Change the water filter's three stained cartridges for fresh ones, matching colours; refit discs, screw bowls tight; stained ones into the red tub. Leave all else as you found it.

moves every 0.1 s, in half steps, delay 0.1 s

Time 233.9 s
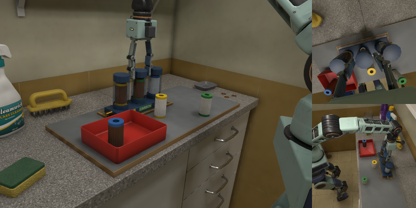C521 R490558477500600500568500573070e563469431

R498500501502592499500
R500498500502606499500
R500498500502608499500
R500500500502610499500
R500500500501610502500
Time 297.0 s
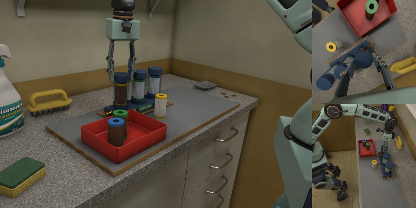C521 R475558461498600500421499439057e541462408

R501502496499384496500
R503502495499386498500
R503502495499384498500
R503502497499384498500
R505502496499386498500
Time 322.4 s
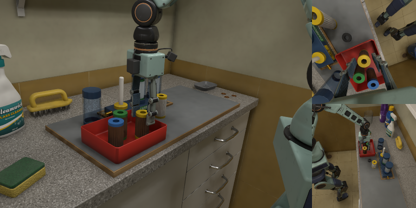C521 R496575420500600500566500424058e559447400

R501448502500502500504
R506434513500504500500
R510436528500508500500
R517452553500512500500
R525474576500516500500
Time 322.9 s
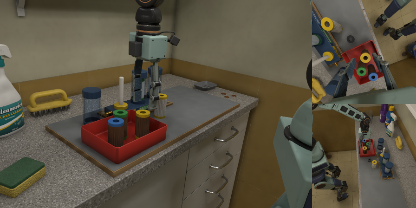C521 R497562423500600500563500422062e565443396

R532486593500522500500
R533490599500524500500
R533490597500524500500
R530494595500522500500
R527510584499518498500
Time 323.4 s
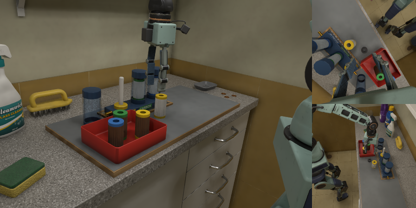C521 R505557448500600500546500411062e568445402

R523526568502514499500
R513538540502510499500
R507542517502506499500
R502530506
R500514500
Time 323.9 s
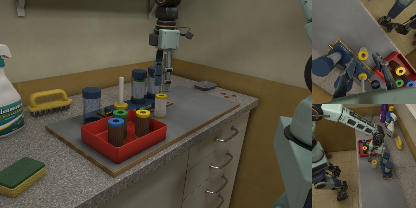C521 R510564463500600499535499406062e566450412

hold
hold
hold
R498522501
R498542501
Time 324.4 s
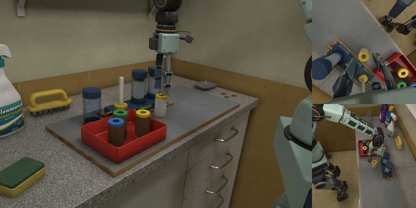C521 R510566463500600500535500406062e566451412

R498548501
R500538500
R502520499
hold
hold
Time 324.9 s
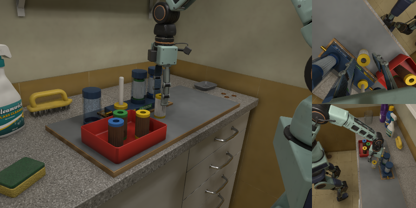C521 R510576463500600500535500406062e563454416

R500500500500500500474
hold
hold
hold
hold
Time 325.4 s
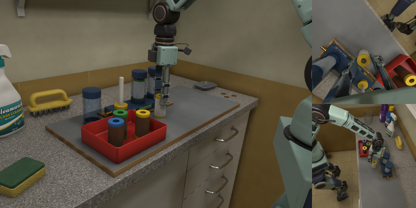C521 R510576463500600500535500406041e563454415

hold
R500500500500500500495
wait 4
R500474500
R500448500
R500420500500498500500
R496408501500494500500
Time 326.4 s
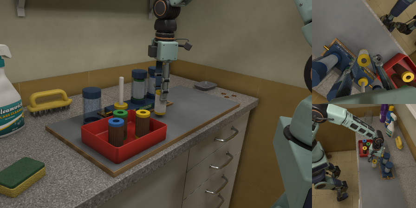C521 R510572463500600500535500406040e565452413

R479408499500488500500
R460416497500482500500
R441422496499474498500
R431424496500470500500
R426426495500470500500
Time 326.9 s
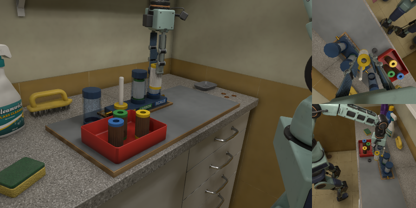C521 R502546462500600500548500412040e566448408

R428430495500470500500
R426444495500472500500
R428466495500476500500
R434504495501480502500
R445536496501486502500
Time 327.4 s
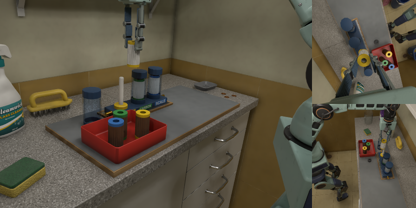C521 R482530461501600500570499428040e555455412

R466548499500492500500e481526520
R490544501500496500500e498512515
R501532502e504502505
R502518499e502500501
R500512500e502500499
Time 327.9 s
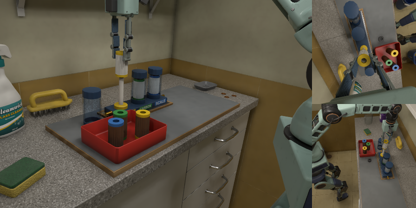C521 R475540461500600500575500434040e550461415

R500512500
hold
hold
hold
R500518500
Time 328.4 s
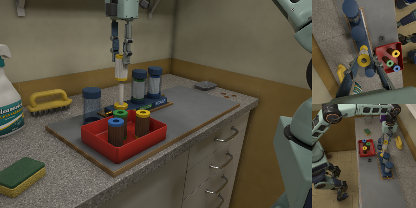C521 R475542460500600500575500434040e549461415

R500538500
R501552502500498500500
R502558499
R500560500
R500556500
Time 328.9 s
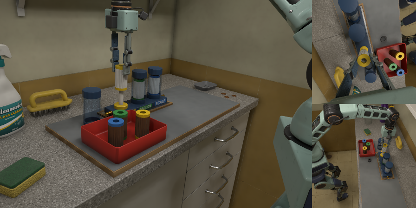C521 R475553460501600500575500434040e549463417

R500550500
R500536500
R500522500
R500514500
R500506500
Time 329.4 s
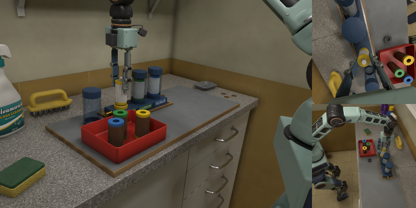C521 R475564460500600500575500434040e547466419

R500504500500500500517
hold
hold
hold
hold
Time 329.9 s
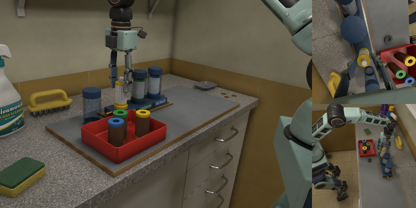C521 R475566460500600500575500434058e547467419

hold
R500474500
R500446500
R502426499
R505422496
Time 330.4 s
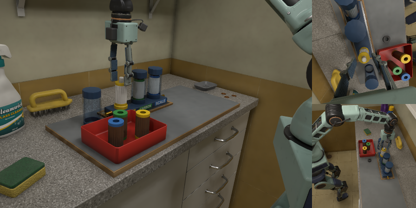C521 R475558460500600500575500434058e548465418

R527436484
R554460471
R569496464
R574528461
R570548462
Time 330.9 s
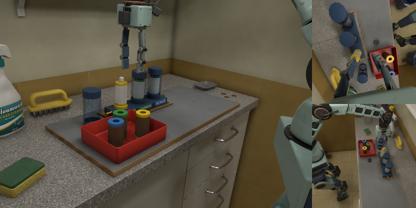C521 R485547455500600501575501434058e558453411

R565556466
R553574473
R538588479
R531596483
R527590486
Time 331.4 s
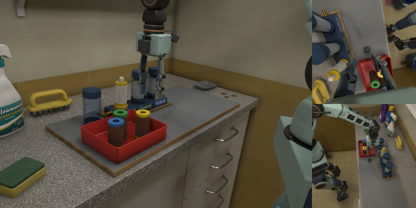C521 R501568446500600500576500435058e564448408

R520572490
R511552493
R503530497
R502514499
hold
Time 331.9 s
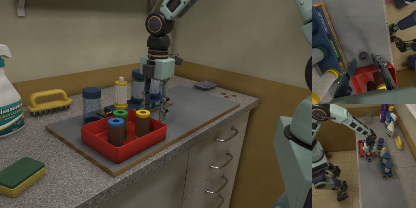C521 R505583444500600500576500435058e561453412

hold
hold
R500512500
R501526502
R501528502
R500520500
